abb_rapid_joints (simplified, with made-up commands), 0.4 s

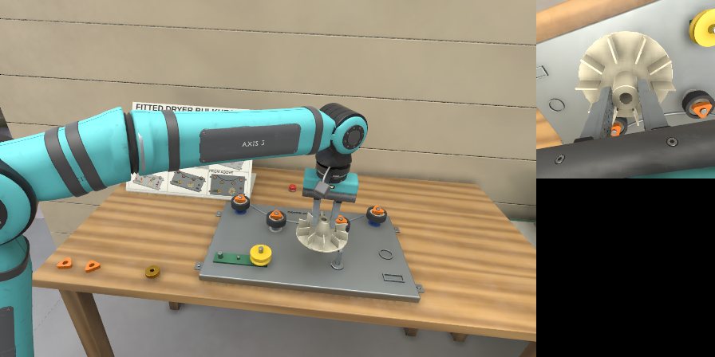R joints 38 9 85 0 86 -54, 609 -422 152, 0 1 -100, -28 96 1, 28. Camera 29 -547 595, 78 36 -50, 44 -90 4
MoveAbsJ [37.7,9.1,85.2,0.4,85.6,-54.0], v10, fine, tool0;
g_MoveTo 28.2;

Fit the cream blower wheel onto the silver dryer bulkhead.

MoveAbsJ [39.8,13.2,81.0,0.0,85.4,-54.3], v150, fine, tool0;
g_MoveTo 0.0;
